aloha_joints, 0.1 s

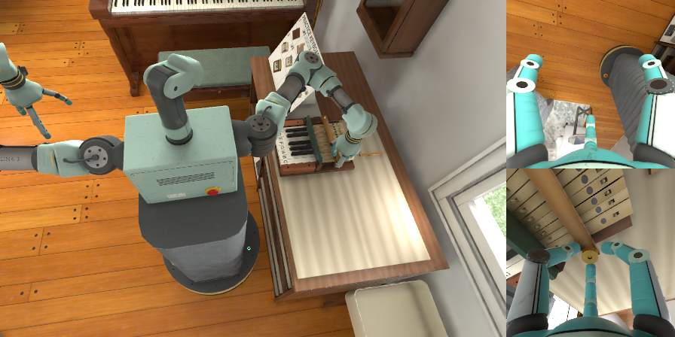R joints 85 34 103 122 68 101 144, 89 -583 97, 0 0 -100, -88 -48 0, 37, tips 0 -27 146, 23 13 147, -22 13 147. L joints 129 89 -100 123 -135 151 -75, 289 454 300, 0 0 -100, 64 -77 0, 142, tips 0 82 147, 71 -41 147, -71 -41 147. Torso joints 336. Base. Camera -415 -82 1082, 46 -13 -88, -18 -98 5
[2.250, 1.561, -1.742, 2.142, -2.361, 2.631, -1.316, 1.00, 0.000, 0.082, 0.147, 0.071, -0.041, 0.147, -0.071, -0.041, 0.147, 1.492, 0.589, 1.792, 2.122, 1.183, 1.755, 2.508, 0.26, 0.000, -0.027, 0.146, 0.023, 0.013, 0.147, -0.022, 0.013, 0.147, 0.336, 0.000, 0.000, 0.000]

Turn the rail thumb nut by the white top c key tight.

[2.250, 1.561, -1.742, 2.142, -2.361, 2.631, -1.316, 1.00, 0.000, 0.082, 0.147, 0.071, -0.041, 0.147, -0.071, -0.041, 0.147, 1.505, 0.592, 1.794, 2.122, 1.186, 1.736, 2.418, 0.26, 0.000, -0.027, 0.146, 0.023, 0.014, 0.147, -0.023, 0.013, 0.146, 0.336, 0.000, 0.000, 0.000]
